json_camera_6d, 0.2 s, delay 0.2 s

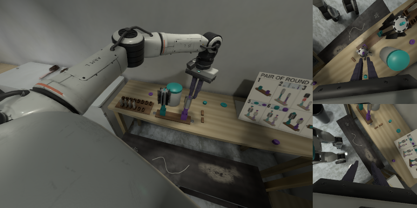R 437 136 214, -16 49 86, 84 -39 38, 51. L 200 -48 587, 0 70 72, -69 -52 50, 15. Base. Head 38 46. Camera 577, 0 -70 -72
{"right": {"position": [0.437, 0.136, 0.214], "rotation": [-0.524, -0.777, 0.348, 0.836, -0.392, 0.383], "gripper": 0.051}, "left": {"position": [0.200, -0.048, 0.587], "rotation": [-0.721, 0.494, -0.486, -0.693, -0.518, 0.501], "gripper": 0.015}, "base": [0.000, 0.000, 0.000], "head": [0.661, 0.800]}

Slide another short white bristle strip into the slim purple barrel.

{"right": {"position": [0.437, 0.136, 0.214], "rotation": [-0.524, -0.778, 0.348, 0.837, -0.392, 0.383], "gripper": 0.051}, "left": {"position": [0.167, -0.088, 0.553], "rotation": [-0.493, 0.622, -0.608, -0.870, -0.354, 0.343], "gripper": 0.015}, "base": [0.000, 0.000, 0.000], "head": [0.659, 0.800]}
